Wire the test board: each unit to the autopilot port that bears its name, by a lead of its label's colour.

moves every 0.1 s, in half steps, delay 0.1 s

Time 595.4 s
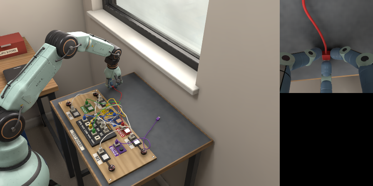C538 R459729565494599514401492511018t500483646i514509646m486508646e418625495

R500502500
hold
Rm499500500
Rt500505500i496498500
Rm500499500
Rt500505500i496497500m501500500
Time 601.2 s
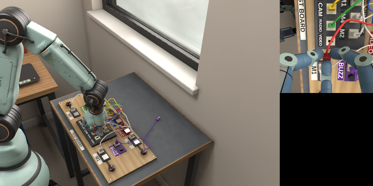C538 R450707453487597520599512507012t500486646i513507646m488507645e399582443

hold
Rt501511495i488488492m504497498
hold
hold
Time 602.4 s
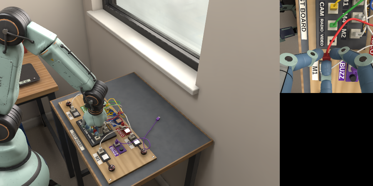C538 R450707453486597520599512508012t500486646i513507646m488507645e399582443

R496508518t501510496i490489493m503498499
R495514526500502500500t501509495
R494522530
R495530527t501509496i491490494m502499499
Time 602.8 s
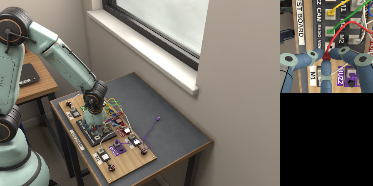C538 R449710457487597520599512507012t500486646i513507646m488507645e400583444

R497534520t501509496
R498530511t501509496
R500522504t501509496
R501518502t501509496
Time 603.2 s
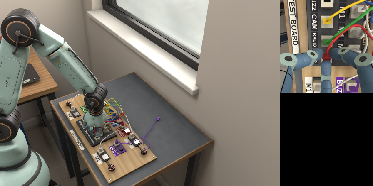C538 R448716461486597520599512507012t500486646i513507646m488507646e405585446

R500514500
hold
hold
hold
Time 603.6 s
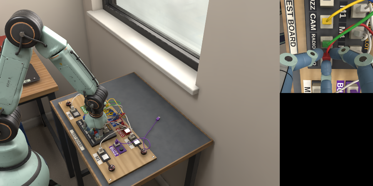C538 R448719461487597520599512507012t500486646i513507646m488507645e408586446

R501502497t501508496i492491494m501499499
R504502494t501507497i493492495m500499500
R505504492t501506497i494493496
R505504492t501506497m500500501
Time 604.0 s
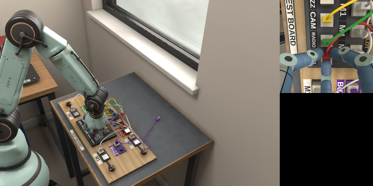C538 R449719460487597520599512507013t500486646i513507646m488506645e408586446

R505500492499498496500t501506497i494494496
R505498492497496493500t500506498i494497497m504499498
R504498492497496493500m504499497
R504500494497496493500t500505498m503499498
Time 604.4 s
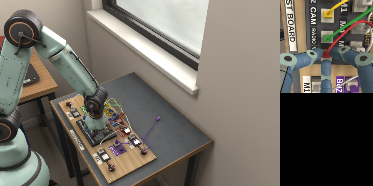C538 R449718459489598519599509509012t500485646i514507646m490506645e407586446

R504498494496496491500
R504498494496496491500
R504498492497496493500m499500500
R502500493495496493500
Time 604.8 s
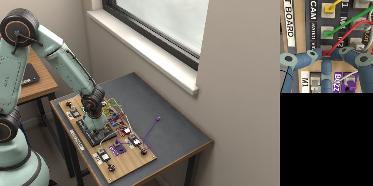C538 R450718457495599516599503511011t500486646i513508646m491505643e405585445

hold
R500500500499500498500
hold
Rt500503499i498496499m498501501
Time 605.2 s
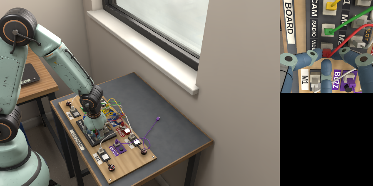C538 R450718457497599515599501513011t500486646i513508646m491505643e403584445

Rt500504498i497496498m499501501
R502502499499502503500i496495498
R503502501497502503500
R503502501497502503500
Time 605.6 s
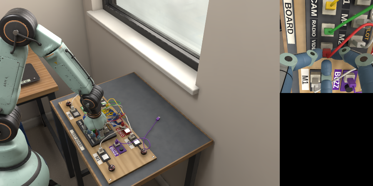C538 R451718457496599514599502512012t500486646i513508646m489506644e404584445

R500504500497502503500t500505498i495495497m501499499
Ri494494497m502499499
Rt500506498m503498499
Rm502499499
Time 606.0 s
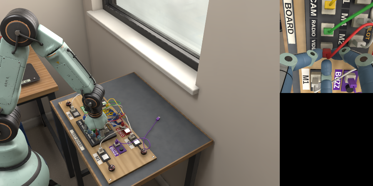C538 R451718457495599513599504511011t500486646i513508646m490506644e405585446

Rt500505498i495494497
R500502500501500502500t500507497i493492496m502499499
R503502501500498504500t500511495i488488492m507496496
R504502500496496506500t500513493i485487490m509495494
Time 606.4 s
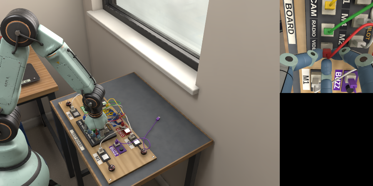C538 R451718457494599513599505511009t500486646i512508646m493504643e405585446

R503504501496494506500t500513493i485486490m508495495
R501508502498492501500
R496508501507492489500m503498499
R493508498512492481500
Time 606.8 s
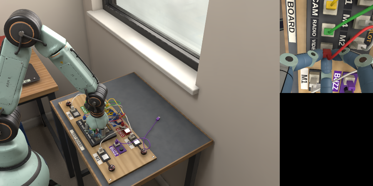C538 R451719457492599511599506516003t500487646i511508645m498501639e407586447

R497508497509494484500
R500510500502496495500
R503510503493496511500i487485490
R506510504485496523500
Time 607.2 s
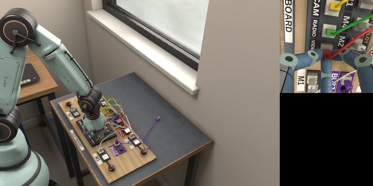C538 R450719457498599516598499520003t500487646i511508645m498501640e404584445

R508512505482496526500
R508514504482496526500
R503512503489498517500i489485491m503500498
R500512500497500503500
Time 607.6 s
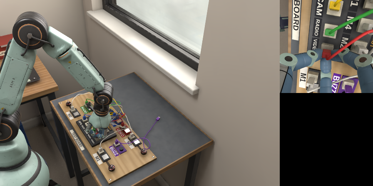C538 R452719458479598503596520521003t500486646i510508644m498500640e412589449

R496512500507500489500
R493512498514500480500i490484492m503501499
R494510496512500481500
R497512497506500487500
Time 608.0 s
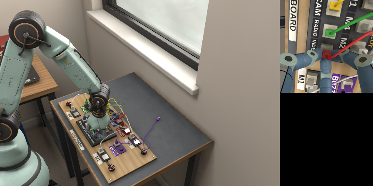C538 R451720457490599511597508522003t500486646i510508644m498501639e408586447

R501512502497500503500
R503512503489498517500
R503512501492498512500
R498510501498500501500
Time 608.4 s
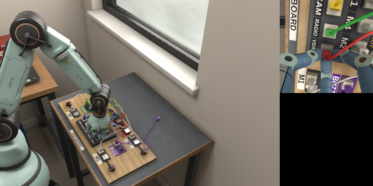C538 R451720457485599507597513522003t500486646i510508644m498501639e410588448

Rt500514493i491483492
hold
hold
R498506501t500507497i494493497m502500500
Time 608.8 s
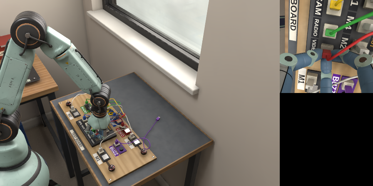C538 R451720457486599507597512522004t500486646i510509645m498501640e410588448

R498504501t500501500i499500500m501500500
R498502501t500498500i502501500m498501500
R500500500t500498500
R501498497
R502492493
R507482489
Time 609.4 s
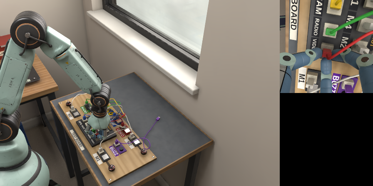C538 R451720457486599507597513522008t500484646i512510645m496502640e410588448

R510472486
R509462484
R508454488t500499500i501499501m494503503
R510442498t500498500i502500501m492505505
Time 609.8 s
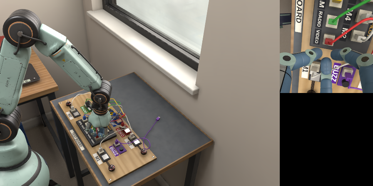C538 R453713454486599507597512522009t500484646i512509645m496502640e406585446

R515430507499498498500i503500501m491506505
R533430520498480494500i502500501m493504504
R550436530496462489500
R562452539494450485500m497502502
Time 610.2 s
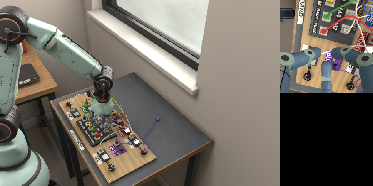C538 R459698456489599505594509532019t500482646i515509646m486508645e399582444

R567466543496446484500i501500500
R573478545500444487500
R573488545501444491500
R574494545502446493500
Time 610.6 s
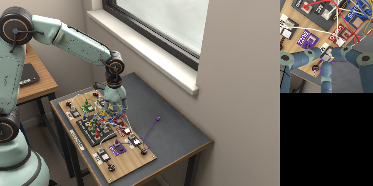C538 R474691466498600500574502568021t500482646i516509646m484509647e402584447

R575500546501446497500
R575506546500446500500
R573510545502446499500
R573514547501444497500
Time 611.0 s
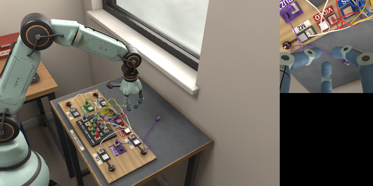C538 R491691476499600500540501592021t500482646i516509646m484509647e414591452

R573520545501444497500
R570528544501446497500
R568534545501446497500
R563542543504446494500
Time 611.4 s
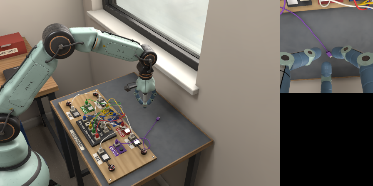C538 R507696487500600500498500600021t500482646i516509646m484509647e428602458

R556552536506446493500
R551562532508444493500
R545570528508448493500
R533576520507466495500
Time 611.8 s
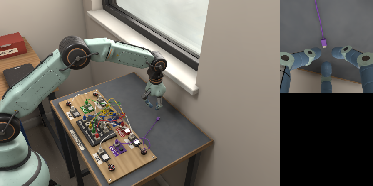C538 R519708495503600504457497590021t500482646i516509646m484509647e439616462

R522576513503484497500
R511558507
R503536503
R498516501
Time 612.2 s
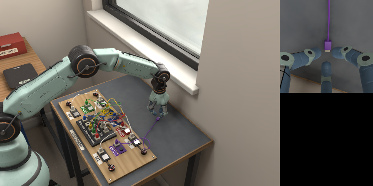C538 R523722498503600507447496585021t500482646i516509646m484509647e445627465

hold
hold
R495512491500502500500
R492526486500504500500
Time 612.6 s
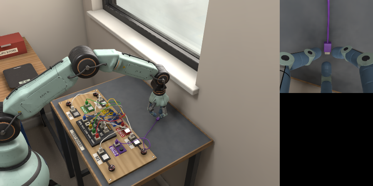C538 R523724497504600507447496585021t500482646i516509646m484509647e446627465

R494524489
R499518496
R501510502
R502506506
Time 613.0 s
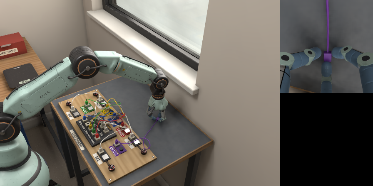C538 R522728496504600507449496586020t500482646i516509646m485509646e446628464

R504506505
R503508503m498501501
R500508500
R497508497m497501501
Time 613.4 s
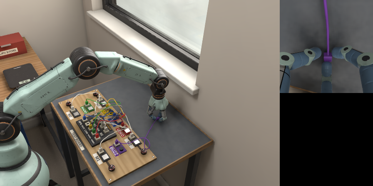C538 R522729497504600507449496586020t500482646i516509646m486509646e446629465

hold
Rm497501502
R499508498
hold
Rt500504500i496498500m501499502
R500508500m502498501
R501508502t500504500i496498500m503498501
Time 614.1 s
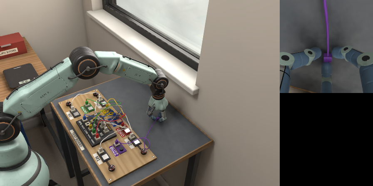C538 R522729496505600507449496586020t500483646i516509646m485509646e446628465

Rt500504501i500500499m503498501
R500508500t500504500i500501499m503498500
R498500501t500499500m504498500
R497490499m504497500
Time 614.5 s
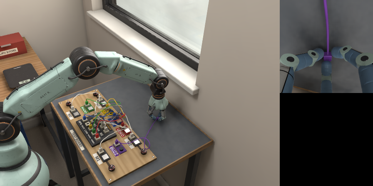C538 R522728497505600507449496586015t500487647i516509647m487508646e446629465

R499478498m504497500
R500470500m504497500
R500476500m505497500
R500484500m505497500
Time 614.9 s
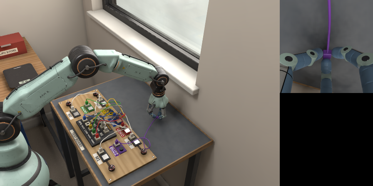C538 R522724497504600507449496586014t500485647i516509647m490505647e445626464

Rt500502500i499499500m502499499
Rt500506498i494496497m506497496
Rt500509496i489494495m509495494
Rt500504500i497498501m501499501
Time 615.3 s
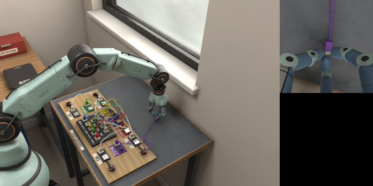C538 R522722497504600507449496586007t500487646i514508646m495503646e445626464

Rt500503501m499500502
Ri499499502
Rt500505500i496498500
Rt500506500i495497500
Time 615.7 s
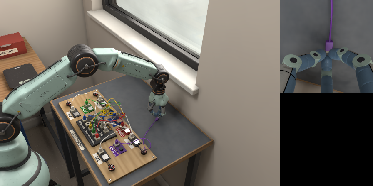C538 R522722497504600507449496586003t500490647i511506647m496503647e445626464

Rt500505499i495497500
Ri494497499
Rt500506497i494497497m505495497
Rt500507497
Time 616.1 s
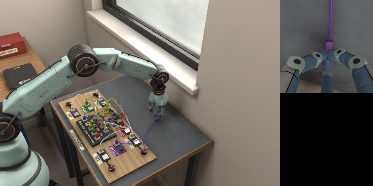C538 R522722497504600507449496586000t500493648i508505648m495504648e445626464

Ri495497496
Rm506495497
hold
hold
